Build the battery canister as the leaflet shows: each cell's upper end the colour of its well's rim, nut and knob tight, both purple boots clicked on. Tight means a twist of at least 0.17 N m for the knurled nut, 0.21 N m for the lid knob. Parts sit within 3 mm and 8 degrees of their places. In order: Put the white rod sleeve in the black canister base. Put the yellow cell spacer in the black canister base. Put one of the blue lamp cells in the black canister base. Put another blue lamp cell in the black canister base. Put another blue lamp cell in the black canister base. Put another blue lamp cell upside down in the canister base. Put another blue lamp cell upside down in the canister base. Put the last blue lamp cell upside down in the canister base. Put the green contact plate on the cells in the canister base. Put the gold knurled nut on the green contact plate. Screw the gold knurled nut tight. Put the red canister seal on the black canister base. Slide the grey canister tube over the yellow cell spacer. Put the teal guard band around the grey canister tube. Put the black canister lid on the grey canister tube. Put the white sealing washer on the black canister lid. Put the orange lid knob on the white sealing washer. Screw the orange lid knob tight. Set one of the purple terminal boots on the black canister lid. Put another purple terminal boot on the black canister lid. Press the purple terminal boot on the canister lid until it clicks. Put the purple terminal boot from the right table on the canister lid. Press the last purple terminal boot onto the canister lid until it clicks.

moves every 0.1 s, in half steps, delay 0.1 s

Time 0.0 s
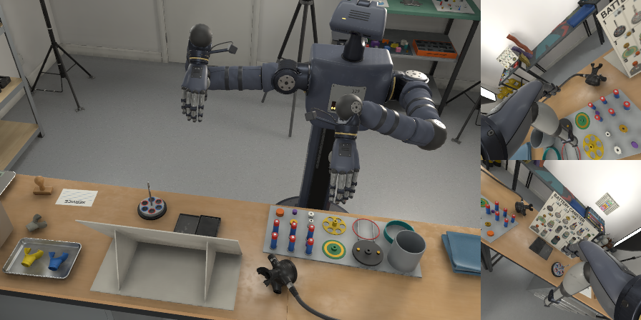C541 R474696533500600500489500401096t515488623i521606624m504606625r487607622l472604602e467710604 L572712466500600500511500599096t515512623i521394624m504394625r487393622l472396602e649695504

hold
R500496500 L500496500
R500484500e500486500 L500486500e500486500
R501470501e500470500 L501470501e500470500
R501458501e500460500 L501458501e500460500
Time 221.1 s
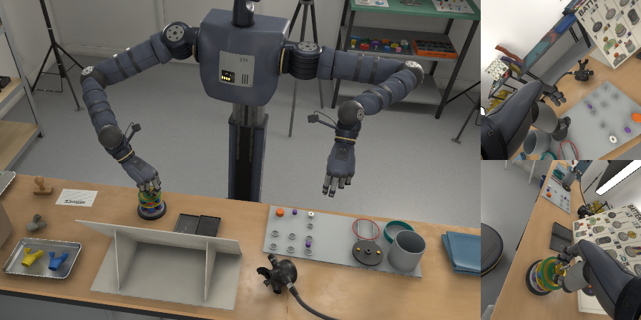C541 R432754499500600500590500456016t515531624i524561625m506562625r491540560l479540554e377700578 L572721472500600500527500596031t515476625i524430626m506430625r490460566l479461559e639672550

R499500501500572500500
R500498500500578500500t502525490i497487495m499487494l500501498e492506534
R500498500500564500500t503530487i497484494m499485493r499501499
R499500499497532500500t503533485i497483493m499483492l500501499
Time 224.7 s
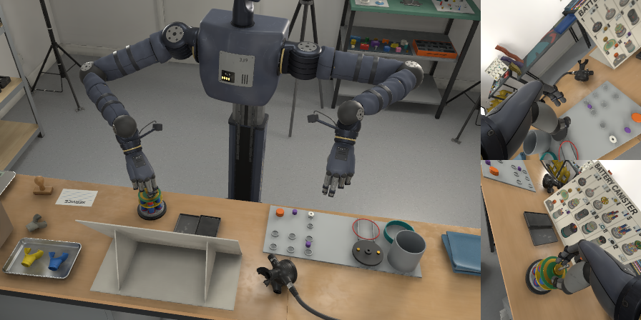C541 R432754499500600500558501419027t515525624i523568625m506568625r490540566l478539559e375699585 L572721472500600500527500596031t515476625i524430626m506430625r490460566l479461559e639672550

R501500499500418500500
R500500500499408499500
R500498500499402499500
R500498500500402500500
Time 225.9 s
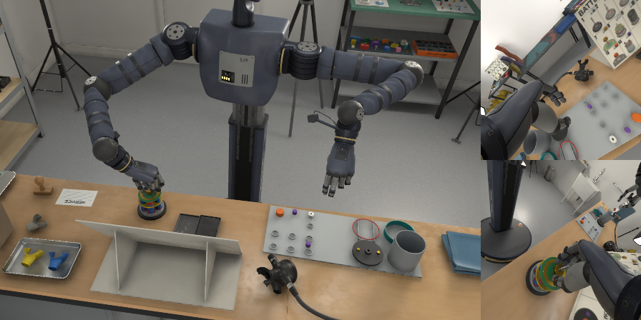C541 R432754499500600500598500517021t515529625i523564626m506565625r490540566l478539559e383701564 L572721472500600500527500596031t515476625i524430626m506430625r490460566l479461559e639672550

R500500500500516500500t500501500i500499500
R499502501500548500500t501514496i499494498m500494497r500500499l501500499e478494538
R497504500500572500500t502528490i498489496m499488495r500500497l501500497
R499504501500580500500t503529489i498488495m499487494
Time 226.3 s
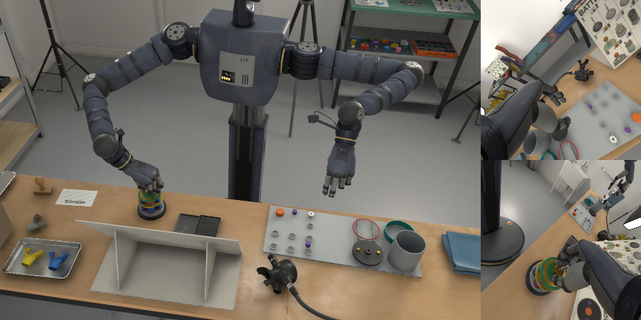C541 R432754498500600500600500493018t515530624i524562625m506563625r490540565l479539559e381701568 L572721472500600500527500596031t515476625i524430626m506430625r490460566l479461559e639672550

R500502500499566499500t503530488i498486495m499485494r500500497
R501502499499534499500t504532486i498484494m500484493r500500497l501501498
Rt504533485i497483493m500483492l501501498
Rr500500497l500501498
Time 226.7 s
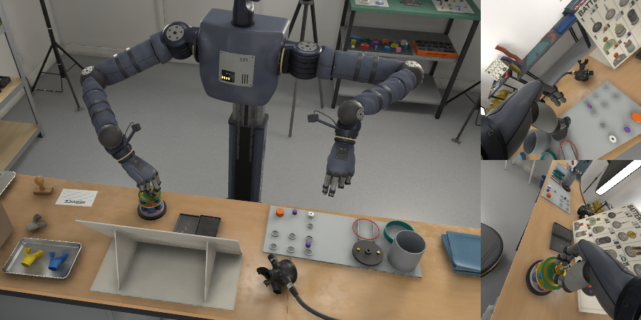C541 R432754499500600500590500456015t515532624i524561625m506563625r490540562l479540555e377700578 L572721473500600500527500596031t515476625i524430626m506430625r490460566l479461559e639672550

Rl500500498
Ri497484494r500501497l500500498
hold
R499502499500516500500r500501498l500501498
R499502499501548501500
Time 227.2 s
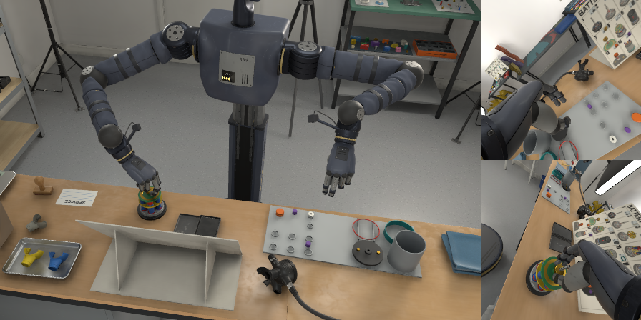C541 R432754499500600500589500455015t515532624i524562625m506563625r490541558l479540553e377700578 L572721473500600500527500596031t515476625i524430626m506430625r490460566l479461559e639672550

R500502500501572501500r500501498
R500502500500578500500e494506532
R499502499497566500500
R499502499497536500500
